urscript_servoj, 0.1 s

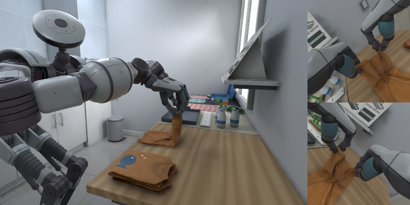R joints 116 50 -75 118 42 -70 58, 802 -121 169, 29 3 -96, 94 20 29, 0, tips 22 46 153, 31 65 156, 6 63 154. L joints 125 41 -85 111 49 -58 53, 817 6 170, 27 -10 -96, -85 44 -29, 0, tips 22 -51 152, 27 -71 155, 7 -68 153. Torso joints 286. Base. Camera 816 -886 358, -15 97 -19, 99 15 1
servoj([2.0249, 0.8741, -1.3023, 2.0542, 0.7381, -1.2219, 1.0206]) # right
rq_move(255) # right
set_thumb([0.022, 0.046, 0.153]) # right
set_index([0.031, 0.065, 0.156]) # right
set_middle([0.006, 0.063, 0.154]) # right
servoj([2.1788, 0.7176, -1.4890, 1.9351, 0.8543, -1.0053, 0.9248]) # left
rq_move(255) # left
set_thumb([0.022, -0.051, 0.152]) # left
set_index([0.027, -0.071, 0.155]) # left
set_middle([0.007, -0.068, 0.153]) # left
set_torso([0.286])
set_base([0.000, 0.000, 0.0000])

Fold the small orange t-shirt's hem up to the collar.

servoj([2.0234, 0.8753, -1.3035, 2.0594, 0.7319, -1.2242, 1.0225]) # right
set_thumb([0.026, 0.080, 0.138]) # right
set_index([0.028, 0.040, 0.143]) # right
set_middle([0.007, 0.053, 0.149]) # right
servoj([2.1748, 0.7201, -1.4890, 1.9422, 0.8414, -1.0054, 0.9315]) # left
set_thumb([0.025, -0.079, 0.139]) # left
set_index([0.029, -0.048, 0.145]) # left
set_middle([0.007, -0.058, 0.149]) # left
set_base([0.000, 0.000, -0.0001])
